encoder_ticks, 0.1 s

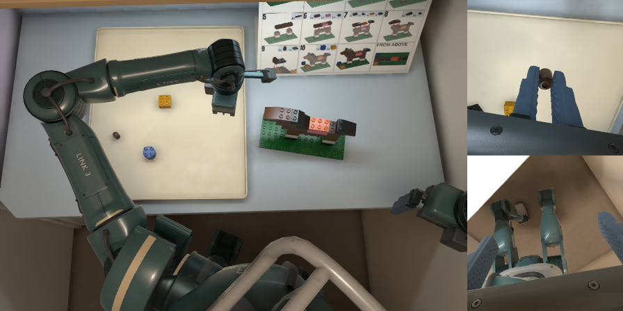R joints -20 140 57 112 -38 91 -123, 316 -169 376, 0 0 -100, 0 -100 0, 110. L joints 110 57 -108 110 -81 85 -21, 433 261 161, 1 0 -100, -95 -32 -1, 14. Torso joints 315. Base. Camera 112 84 1028, 24 12 -96, 45 -89 0
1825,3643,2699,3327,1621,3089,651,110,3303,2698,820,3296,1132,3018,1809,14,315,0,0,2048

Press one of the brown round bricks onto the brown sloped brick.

1825,3642,2698,3329,1620,3087,652,110,3307,2589,849,3260,1168,3023,1876,0,316,0,0,2048
